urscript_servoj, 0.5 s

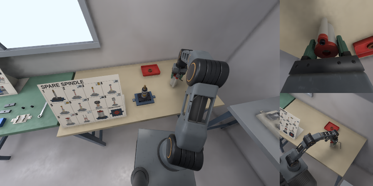R joints 7 36 81 0 63 0, 586 -69 100, -1 0 -100, 12 99 0, 56. Torso joints 465. Base. Head 5 54. Camera 14 173 633, 58 5 -81, 9 -100 0
servoj([0.1308, 0.6355, 1.4068, -0.0019, 1.1036, -0.0086])
rq_move(104)
set_torso([0.465])
set_base([0.000, 0.000, 0.0000])
set_head([0.0900, 0.9459])

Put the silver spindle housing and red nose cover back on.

servoj([0.0558, 0.4675, 1.5036, -0.0023, 1.1717, -0.2704])
rq_move(133)
set_base([0.000, 0.000, -0.0001])
